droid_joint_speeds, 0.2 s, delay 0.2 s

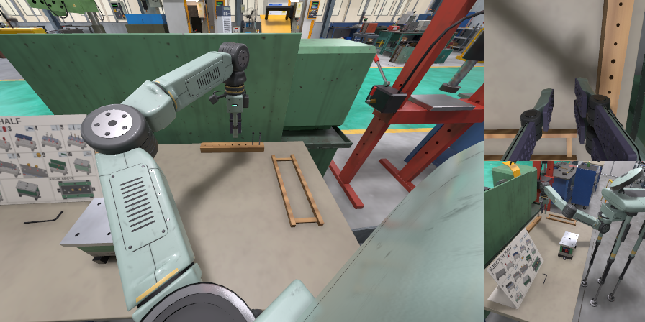R joints -4 113 84 75 68 102 -130, 683 -338 167, -1 1 -100, 83 -55 -2, 23. Torso joints 618. Base. Camera 224 -48 504, 61 -42 -67, -57 -82 0

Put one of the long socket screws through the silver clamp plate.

[0.89, -0.14, 0.29, -1.24, 0.23, 0.07, 0.42, 0.81, 0.000, 0.000, 0.000, 0.00]
